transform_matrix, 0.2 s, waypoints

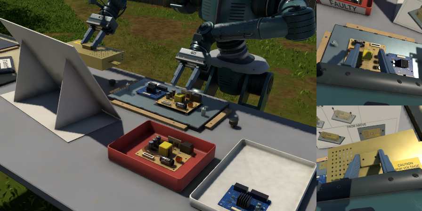R 515 -338 150, 76 0 -65, 0 -100 0, 43. L 489 53 87, 76 0 -65, 0 -100 -1, 44. Base. Camera 1392 586 520, -74 -51 -44, -58 81 3
right matrix: 0.651 -0.003 0.759 0.515 -0.002 -1.000 -0.003 -0.338 0.759 0.000 -0.651 0.150; gripper: 0.043
left matrix: 0.653 -0.002 0.757 0.489 -0.007 -1.000 0.004 0.053 0.757 -0.008 -0.653 0.087; gripper: 0.044
base: 0.000 0.000 0.000

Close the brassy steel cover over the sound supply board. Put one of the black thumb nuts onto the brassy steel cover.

right matrix: 0.651 -0.001 0.759 0.514 0.000 -1.000 -0.001 -0.311 0.759 0.000 -0.651 0.148; gripper: 0.033
left matrix: 0.660 0.012 0.751 0.488 0.005 -1.000 0.012 0.063 0.752 -0.004 -0.660 0.103
